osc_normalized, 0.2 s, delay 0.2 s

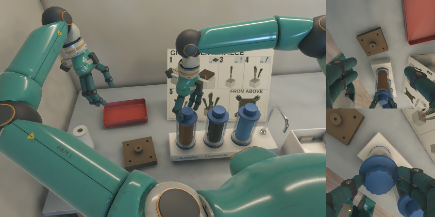R 405 109 205, -1 -1 -100, 66 -75 0, 51, tips 0 -34 145, 12 33 147, -12 33 147. L 475 360 270, -12 -31 -94, 94 -35 0, 74, tips 0 46 146, 12 -45 146, -12 -45 146. Base. Camera -93 254 710, 72 -10 -69, -17 -99 -4

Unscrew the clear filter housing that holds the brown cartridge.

[0.000, 0.000, 0.000, 0.000, 0.000, -0.034, 0.55, 0.000, 0.017, 0.000, 0.000, -0.014, 0.000, 0.000, -0.007, 0.004, 0.000, 0.000, 0.000, 0.000, 0.000, 0.000, -0.18, 0.000, 0.000, 0.000, 0.000, 0.000, 0.000, 0.000, 0.000, 0.000, 0.000, 0.000, 0.000]
